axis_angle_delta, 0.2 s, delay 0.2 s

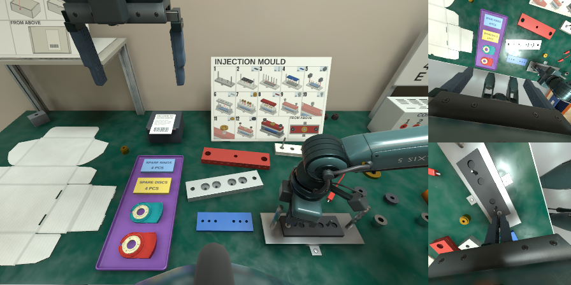R 342 -184 70, 0 -1 -100, -97 26 0, 5. L 401 111 394, 0 0 -100, 0 -100 0, 110. Base. Head 0 43. Camera 112 0 526, 73 0 -68, 0 -100 0

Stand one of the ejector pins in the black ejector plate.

right position: 0.0 0.0 0.0; rotation: 0.59 0.81 0.00 0.2; gripper: 1.8
left position: 0.0 0.0 0.0
base: 0.0 0.0 0.0
